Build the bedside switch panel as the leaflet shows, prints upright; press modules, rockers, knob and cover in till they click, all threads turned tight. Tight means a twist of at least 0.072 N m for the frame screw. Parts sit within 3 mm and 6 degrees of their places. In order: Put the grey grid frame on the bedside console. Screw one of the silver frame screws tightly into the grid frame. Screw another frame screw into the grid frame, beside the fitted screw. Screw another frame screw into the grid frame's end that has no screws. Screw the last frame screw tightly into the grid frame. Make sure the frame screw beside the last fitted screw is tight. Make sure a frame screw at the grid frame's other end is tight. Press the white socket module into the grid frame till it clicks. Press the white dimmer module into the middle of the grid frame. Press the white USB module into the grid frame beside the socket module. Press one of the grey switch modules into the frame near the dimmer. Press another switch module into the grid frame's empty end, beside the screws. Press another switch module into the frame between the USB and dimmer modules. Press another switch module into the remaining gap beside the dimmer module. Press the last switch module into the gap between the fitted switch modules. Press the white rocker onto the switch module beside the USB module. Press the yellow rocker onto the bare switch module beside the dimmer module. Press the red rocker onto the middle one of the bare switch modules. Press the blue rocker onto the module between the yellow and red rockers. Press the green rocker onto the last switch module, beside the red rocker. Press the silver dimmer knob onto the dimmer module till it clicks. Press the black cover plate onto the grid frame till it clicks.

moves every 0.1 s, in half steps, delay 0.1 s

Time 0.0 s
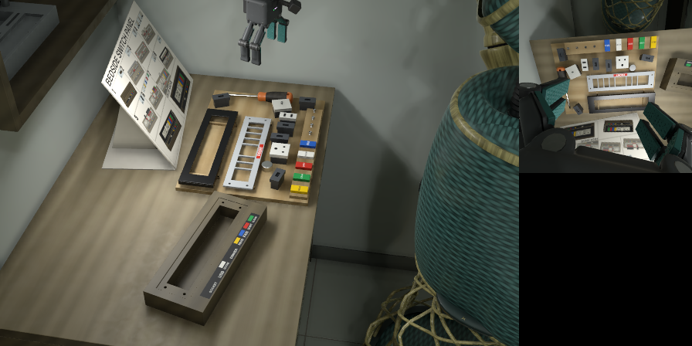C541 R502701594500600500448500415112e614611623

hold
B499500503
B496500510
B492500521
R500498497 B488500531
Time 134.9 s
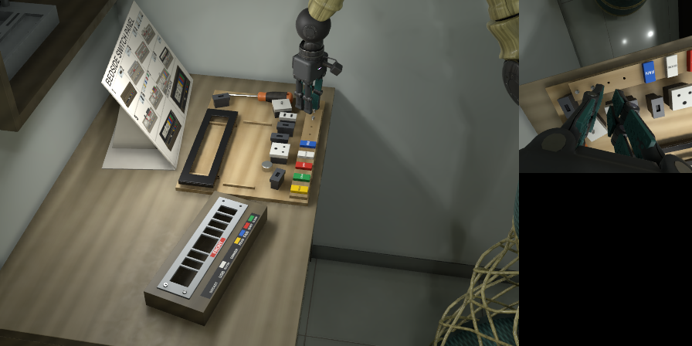C541 R533750611499600499432499426018e584584593

R511518524
R504518511
R500510503
R500502500
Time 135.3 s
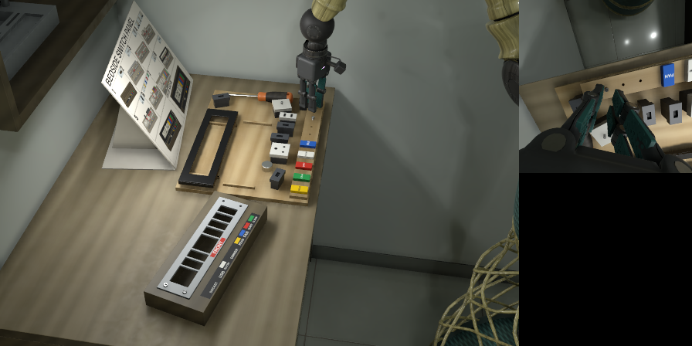C541 R535753616500600500434500425018e585586598

R501500498
hold
hold
hold
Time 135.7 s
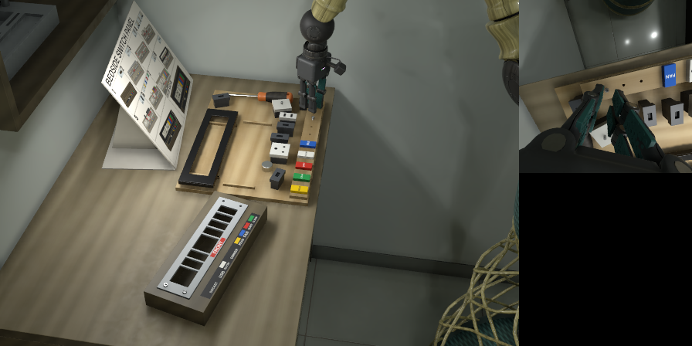C541 R535753616500600500434500425018e584586598

hold
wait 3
R501516498498498499500
R501534498
R500534500
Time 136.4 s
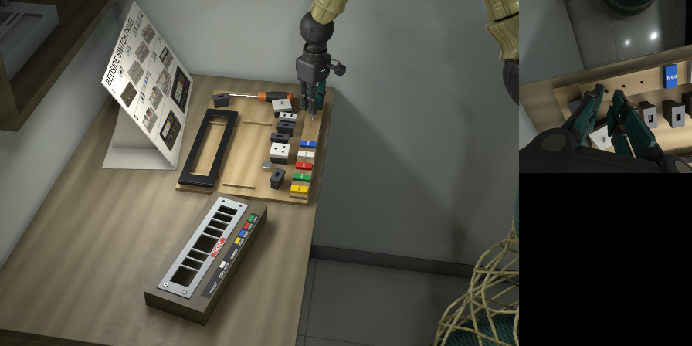C541 R536756615500600500435500424018e583587599

R500524500
R502514497500500500500
R502508497
R498504499
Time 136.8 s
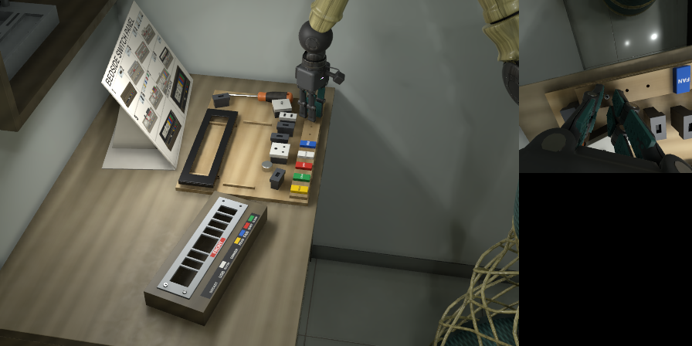C541 R536761615501600500435500424018e578592600

R498504499
hold
hold
hold
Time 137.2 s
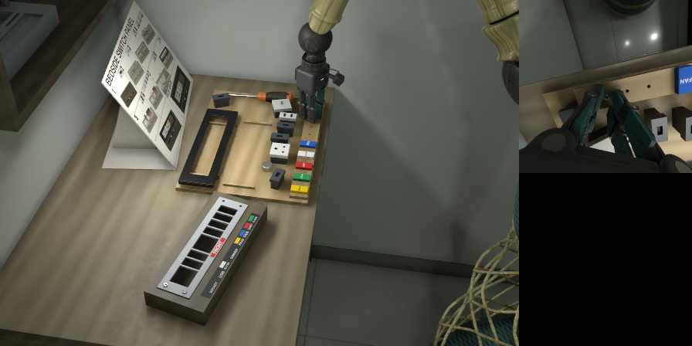C541 R535762615501600499435500424018e578592601

hold
R500500500500500500482
hold
hold
hold
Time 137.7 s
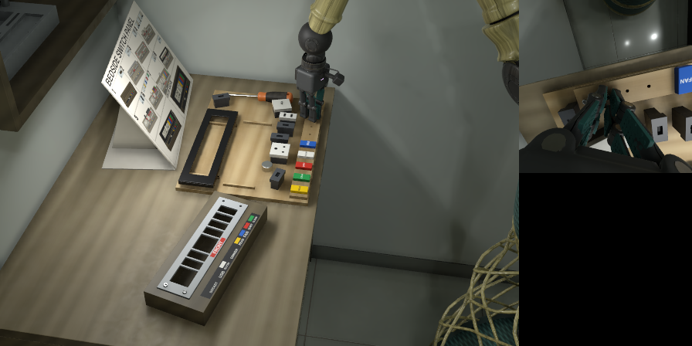C541 R535762615501600499435500424008e578592601

R500496500
R501490498
R501480498
R501464498
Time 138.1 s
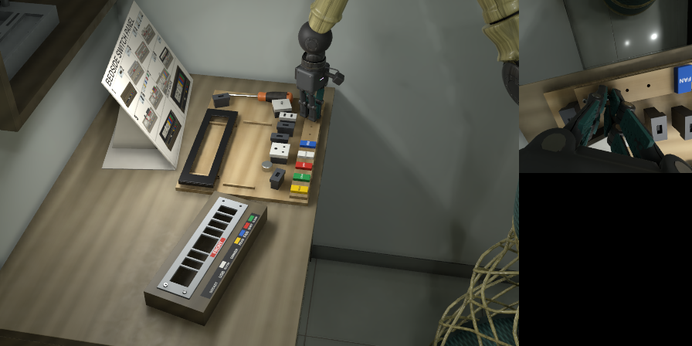C541 R535761615501600499435500424008e579592600

R500452497501498498500
R496448486501486498500e537470491
R488450473500470500500e538474497
R480470454500448500500
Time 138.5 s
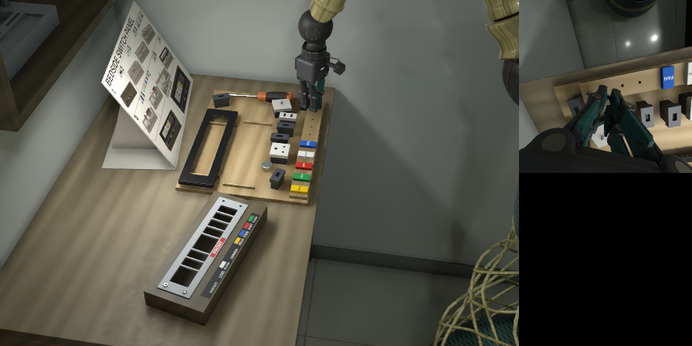C541 R534750613501600500441501419008e587584598

R471490436500428500500
R463500425500414500500
R457500415500404500500
R458500411500398500500e487522520
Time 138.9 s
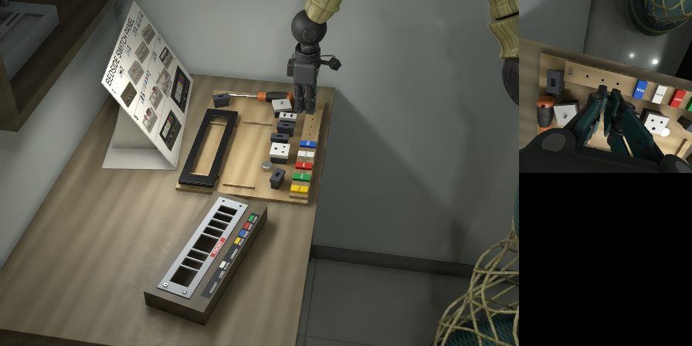C541 R529748601501600501485501401008e586584597

R459500409499398502500
R457498410497398500500
R458498411497400500500
R457500410499398502500e472542532
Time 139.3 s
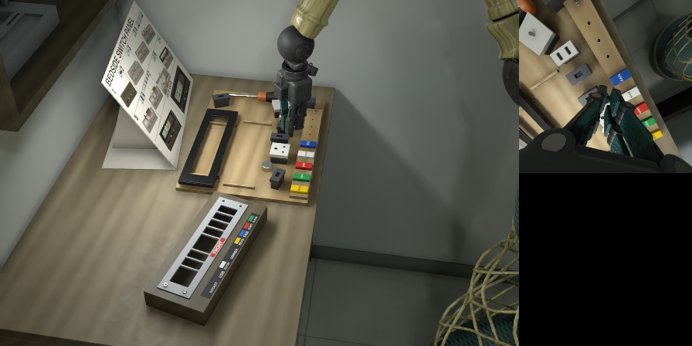C541 R519748582501600501559500420008e582590601

R458500408499396502500e467548532
R458500411499398502500e463552527
R457498410499398502500e458554521
R458498411498398499500e453554514
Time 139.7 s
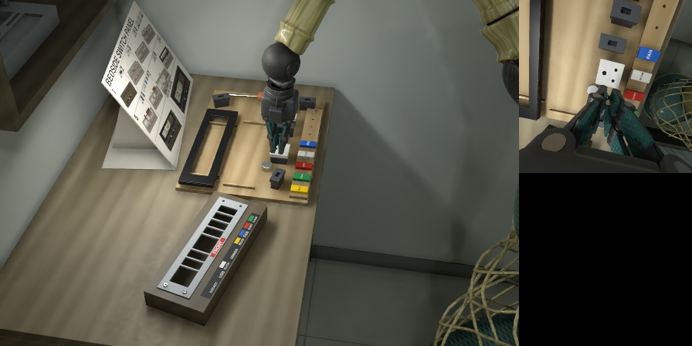C541 R509748562500600501599500486008e575599607

R458500411498398499500e449552503
R459502409499400502500e448550495
R458500411499400502500
R460498412497402500500
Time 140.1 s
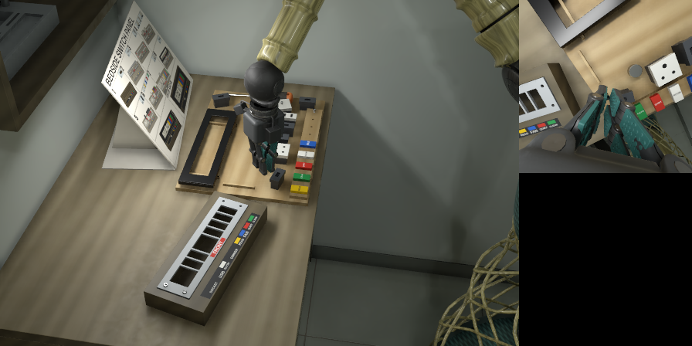C541 R500748543500600501581499559008e563611607

R463500417497408500500
R471500434497424500500e462532477
R477500451499444502500e472526483
R488500470499466502500
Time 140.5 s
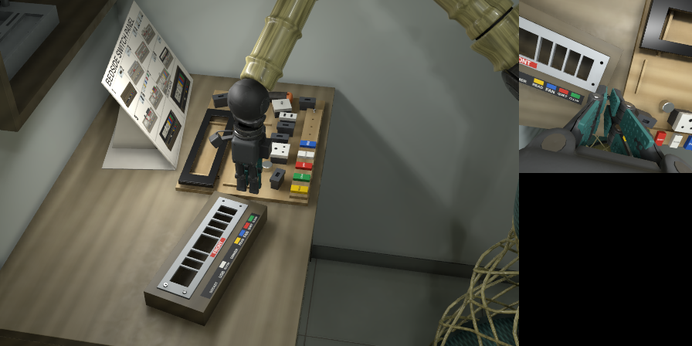C541 R491748525500600500525500597008e553618601

R494502482500482500500
R499510492500492500500
R500520497
R500520500
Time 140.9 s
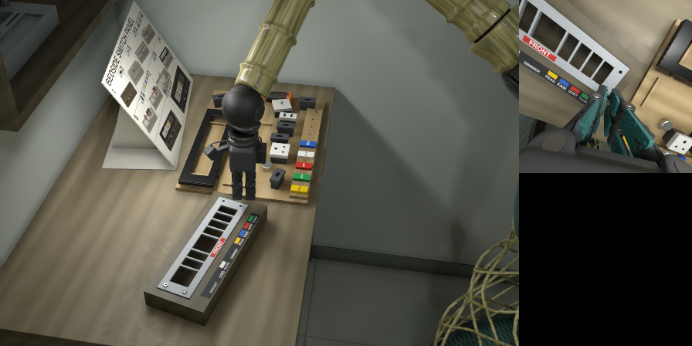C541 R489749521500600500507500600008e549621598

R500512500
hold
hold
hold
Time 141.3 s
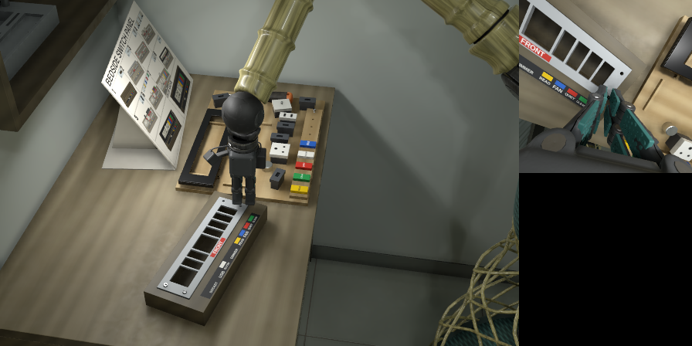C541 R489752521500600500507500600008e548622597

R501500498
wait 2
R501502498
R501504498
hold
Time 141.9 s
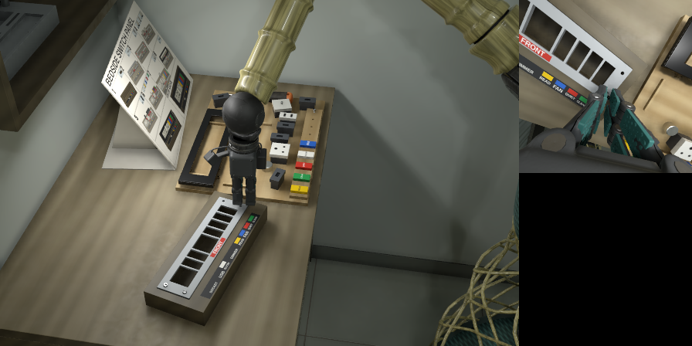C541 R489753521500600500507500600008e548622597

R501502498
hold
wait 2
R500502500
hold
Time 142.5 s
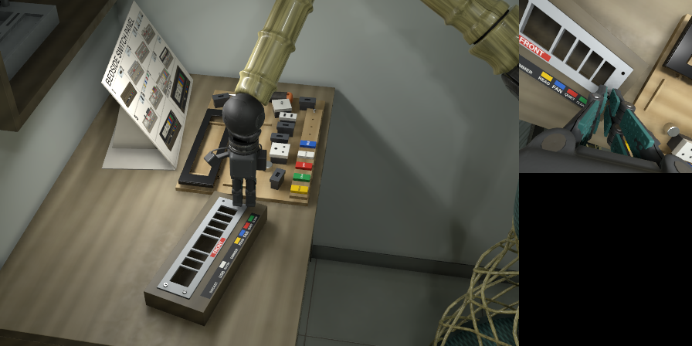C541 R489753521500600500507500600008e548622597

R501504498
R501504498
R501506498
R500506500
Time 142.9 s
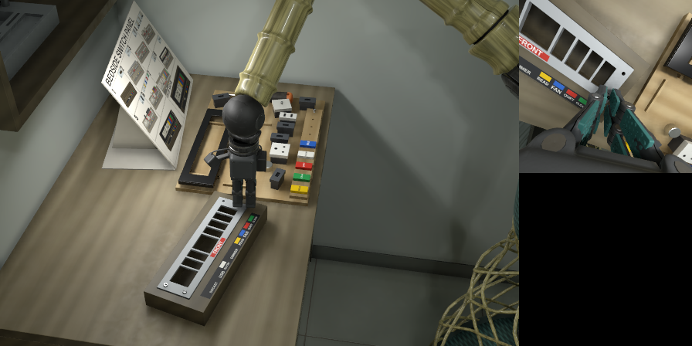C541 R489754521500600500507500600008e547622596

R500508500
R501506498
hold
hold
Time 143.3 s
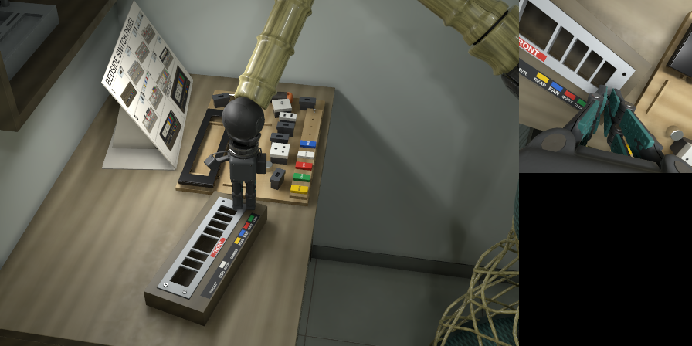C541 R489756521500600500507500600008e547623596

R501502498
R501504498500506500500
R498504496500544500500e497492488
R498504493498586499500
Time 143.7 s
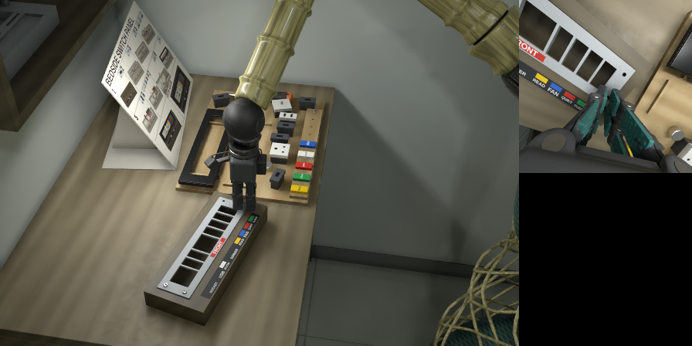C541 R489756521500600500509500600008e547623595

R496504492498604499500
R495504493500608500500
R492504494500610500500e498460438
R492504494500610500500e498464438
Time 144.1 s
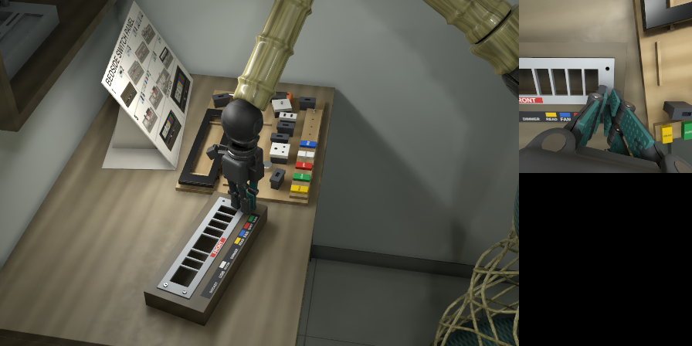C541 R488756519500600500572500569008e546616586

R492504497500608500500e499464433
R491504498500608500500e501464427
R492504501500608500500e501466424
R492504501502610501500
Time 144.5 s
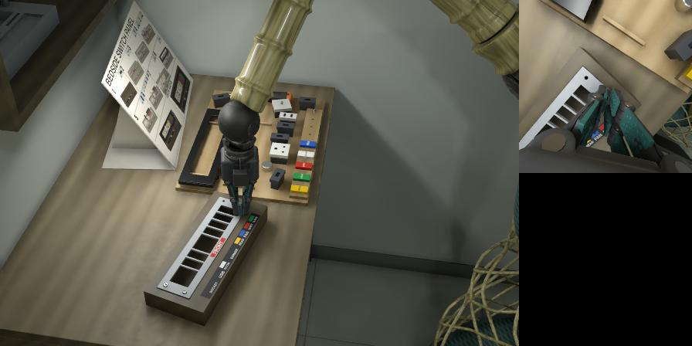C541 R487756519500600499600500494008e546608573

R492504504503608500500
R492504504500608500500
R495504506500610500500e506480428
R495504506502610501500e507482427
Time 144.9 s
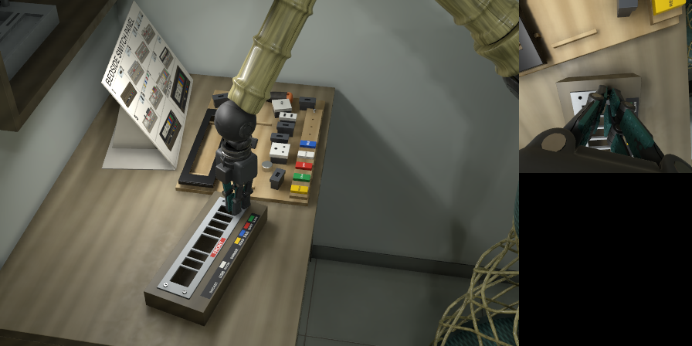C541 R485756520501600499563499423008e547601556

R497502508503608500500e507484424
R498502509500608500500e506488421
R501502508502608501500e508490422
R501502508503610500500
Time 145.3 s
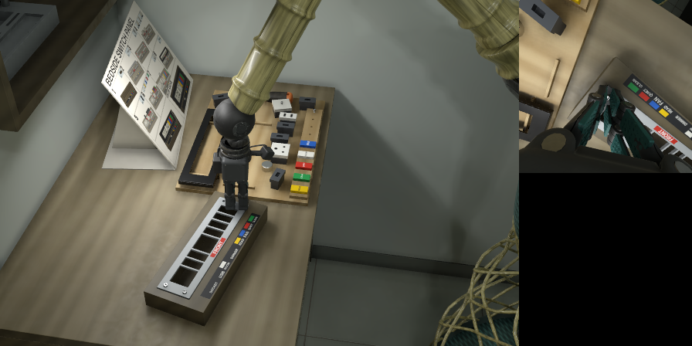C541 R485756521500600499487499401008e549598541

R502502507501608498500
R505502507500608500500
R506502505500608500500
R508502503501608498500
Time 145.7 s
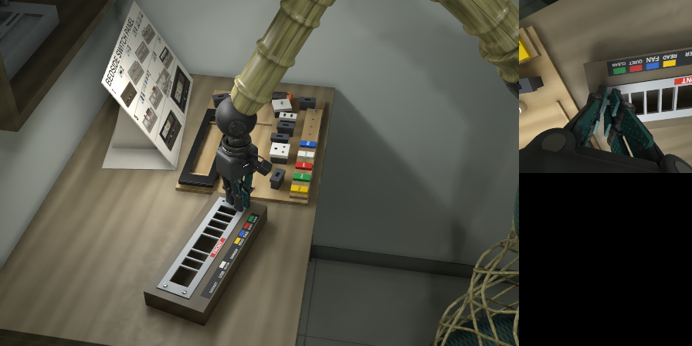C541 R486756523500600499418500443008e551597526

R509502502500608500500
R508502499500610500500
R508502499501608498500
R508502496501604498500
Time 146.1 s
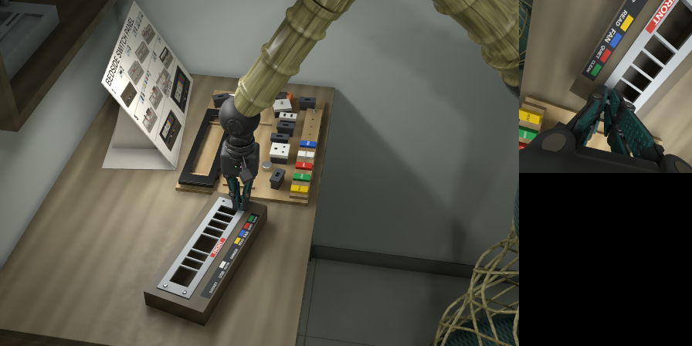C541 R488756523500600499405500531008e554599505

R505502497500584500500
R504500498500560500500
R501500498500534500500
hold
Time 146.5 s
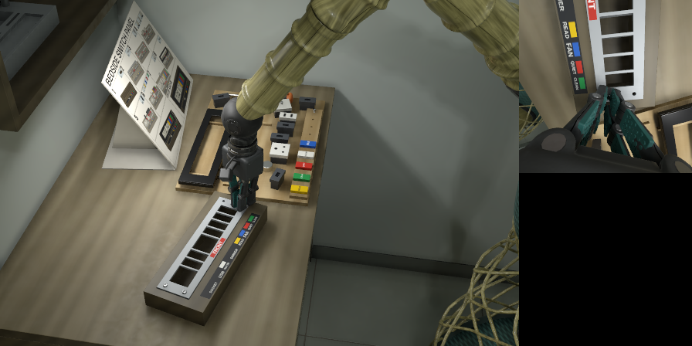C541 R489756523500600499435500576008e555601495

hold
R500500500500498500510
R500500500500498500508
R500500500500500500500
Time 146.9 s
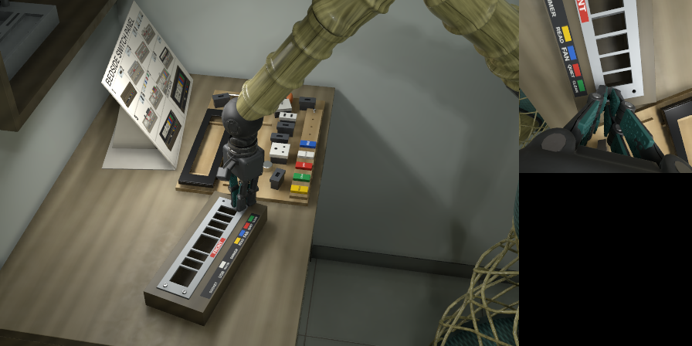C541 R489756523500600500438500579012e555602494

hold
R500502500500492500500
R498498503500454500500e495486539
R495492503500414500500
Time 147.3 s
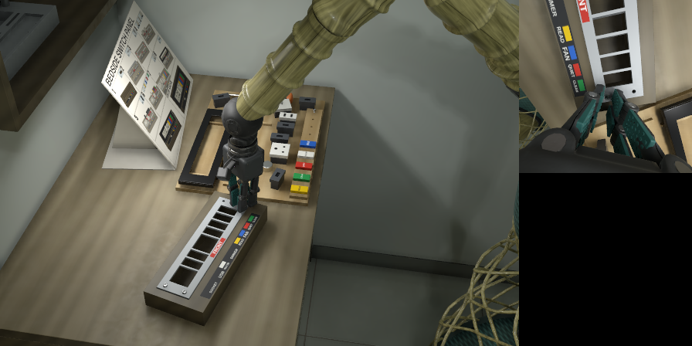C541 R489756523500600500437500577016e555602494

R492492504500396500500
R492494501502392501500
R491496498502392501500e488486580
R491498498500392500500
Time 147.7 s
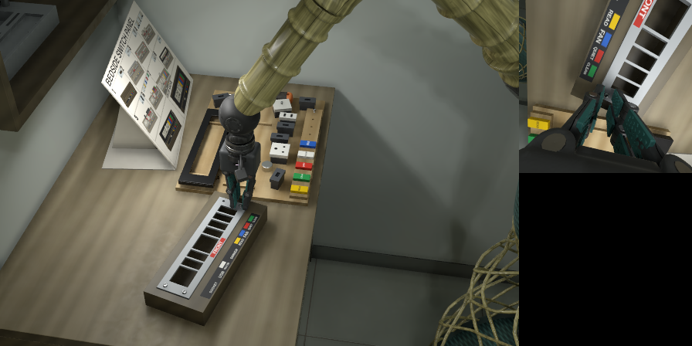C541 R487755523500600500401500515016e554597509

R493500499500394500500
R495500496500394500500
R495498491500394500500
R495498491500394500500
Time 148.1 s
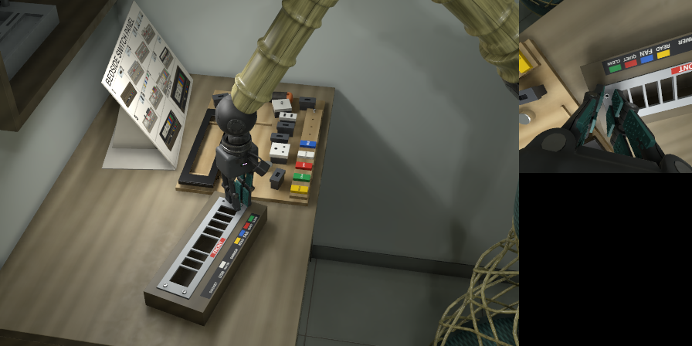C541 R485755523500600500422500438016e551596526

R496500492500394500500
R498500493500394500500
R501500493500392500500e492512578
R503498492500392500500
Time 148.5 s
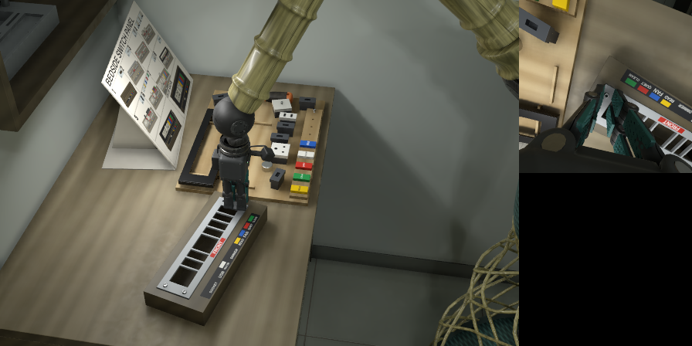C541 R484755521500600500492500400016e549597541

R503500492500394500500
R505500491500394500500
R506500492500394500500
R508500496500394500500e494528579
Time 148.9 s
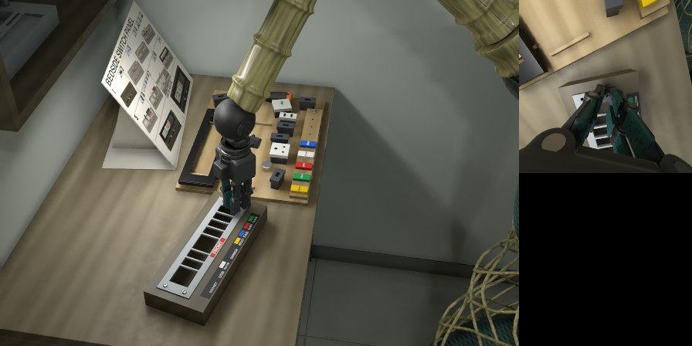C541 R485755519500600500568500427016e548601557

R508500499499394502500e494534582
R508500499499394502500
R508500499500392500500
R510500500500394500500
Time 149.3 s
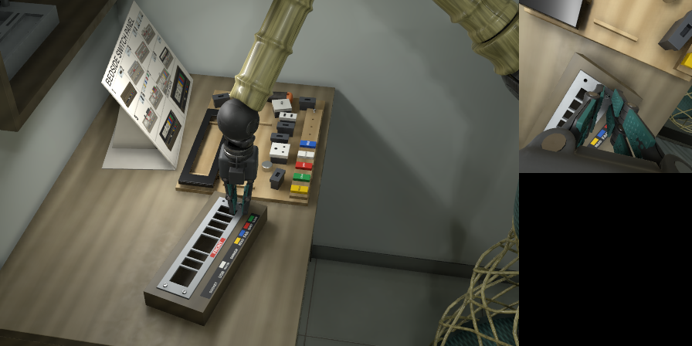C541 R487755519500600500600500500016e547608573

R509500502500394500500e498542567
R508500503500394500500e499546566
R505504507500394500500e499546560
R505506507500396500500e499542550
